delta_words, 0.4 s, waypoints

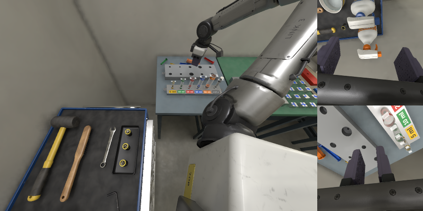R 220 407 537, 0 100 0, -51 0 -86, 23. L -325 105 -343, 0 100 0, -32 0 -95, 94. Base. Head -71 60. Camera 605, 0 86 51, 100 0 0

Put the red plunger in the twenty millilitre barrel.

R right 97 down 50 away 95 tipaway 9 cw 9 tipleft 12 open 12 L right 0 B500500500 E501500
